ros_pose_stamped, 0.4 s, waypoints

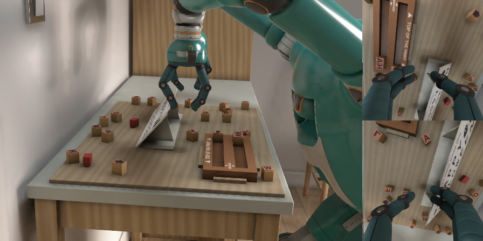R 427 -138 127, 1 0 -100, 99 14 1, 30, tips 0 -24 146, 12 23 147, -12 23 147. L 457 60 124, 1 1 -100, 100 0 1, 31, tips 0 24 145, 12 -23 146, -12 -23 147. Base. Camera 559 1097 382, -9 -96 -28, -100 8 3
right_pose: {position: {x: 0.4275, y: -0.1383, z: 0.1269}, orientation: {x: 0.655, y: 0.755, z: 0.002, w: 0.003}}
right_gripper: {position: 0.0301}
right_thumb: {thumb_x: 0.0000, thumb_y: -0.0241, thumb_z: 0.1456}
right_index: {index_x: 0.0115, index_y: 0.0230, index_z: 0.1465}
right_middle: {middle_x: -0.0115, middle_y: 0.0232, middle_z: 0.1468}
left_pose: {position: {x: 0.4570, y: 0.0596, z: 0.1237}, orientation: {x: 0.708, y: 0.707, z: 0.007, w: 0.002}}
left_gripper: {position: 0.0305}
left_thumb: {thumb_x: 0.0000, thumb_y: 0.0242, thumb_z: 0.1452}
left_index: {index_x: 0.0115, index_y: -0.0234, index_z: 0.1463}
left_middle: {middle_x: -0.0115, middle_y: -0.0234, middle_z: 0.1468}
base: {forward: 0.0000, left: 0.0000, turn_left: 0.000}

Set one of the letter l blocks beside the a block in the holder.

right_pose: {position: {x: 0.4998, y: -0.2794, z: 0.1160}, orientation: {x: 0.663, y: 0.748, z: 0.000, w: -0.001}}
right_gripper: {position: 0.0305}
right_thumb: {thumb_x: 0.0000, thumb_y: -0.0239, thumb_z: 0.1456}
right_index: {index_x: 0.0115, index_y: 0.0228, index_z: 0.1467}
right_middle: {middle_x: -0.0115, middle_y: 0.0233, middle_z: 0.1468}
left_pose: {position: {x: 0.3923, y: -0.0920, z: 0.1008}, orientation: {x: 0.769, y: 0.639, z: 0.007, w: 0.004}}
left_thumb: {thumb_x: 0.0000, thumb_y: 0.0237, thumb_z: 0.1455}
left_index: {index_x: 0.0115, index_y: -0.0235, index_z: 0.1462}
left_middle: {middle_x: -0.0115, middle_y: -0.0238, middle_z: 0.1470}
base: {forward: 0.0000, left: 0.0001, turn_left: 0.000}
